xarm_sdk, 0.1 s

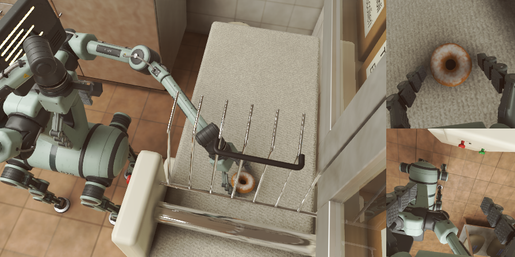R 356 -215 377, 0 0 -100, 0 -100 0, 116. L 796 -129 26, 54 -15 -83, -26 -97 0, 98. Camera 727 -576 1090, -11 50 -86, 98 22 0
right.set_servo_cartesian([356.0, -215.3, 377.1, -179.9, 0.0, -0.1])
right.set_gripper_position(850)
left.set_servo_cartesian([795.6, -128.8, 25.8, -179.9, -33.8, -15.2])
left.set_gripper_position(718)

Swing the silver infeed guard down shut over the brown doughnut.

right.set_servo_cartesian([364.7, -217.4, 378.6, -178.2, -0.9, -0.8])
right.set_gripper_position(557)
left.set_servo_cartesian([790.0, -126.4, 36.8, -179.9, -33.8, -15.2])
